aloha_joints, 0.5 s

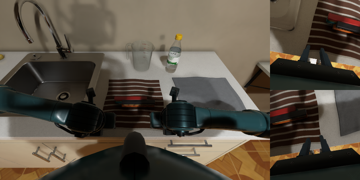R joints 51 37 -79 135 -147 101 85, 349 -105 958, 42 0 -91, 2 -100 1, 32. L joints 76 40 -104 137 -138 87 101, 346 117 956, 42 0 -91, -1 -100 0, 34. Torso joints 481. Base. Head 0 48. Camera 108 0 1407, 67 0 -74, 0 -100 0
[1.327, 0.695, -1.810, 2.387, -2.415, 1.526, 1.769, 0.31, 0.887, 0.650, -1.373, 2.364, -2.565, 1.769, 1.491, 0.29, 0.481, 0.000, 0.000, 0.000, -0.002, 0.837]

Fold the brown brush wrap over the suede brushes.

[1.319, 0.694, -1.817, 2.379, -2.427, 1.518, 1.768, 0.31, 0.903, 0.650, -1.410, 2.360, -2.571, 1.752, 1.530, 0.29, 0.481, 0.000, 0.000, 0.000, -0.003, 0.837]
